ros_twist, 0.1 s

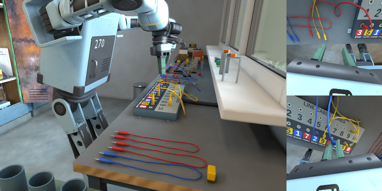R 406 -55 164, 11 -6 -99, 56 -82 11, 11. L 358 317 151, -23 -3 -97, -23 -97 8, 52. Base. Camera 559 -946 347, -25 92 -32, 96 26 2

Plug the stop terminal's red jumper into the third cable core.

right_twist: {linear: {x: 0.060, y: 0.224, z: 0.010}, angular: {x: 0.35, y: -0.46, z: -0.16}}
right_gripper: {position: 0.000}
left_twist: {linear: {x: -0.015, y: 0.180, z: -0.033}, angular: {x: 0.15, y: 0.68, z: 0.15}}
left_gripper: {position: 0.052}
cmd_vel: {linear: {x: 0.000, y: 0.000}, angular: {z: 0.00}}
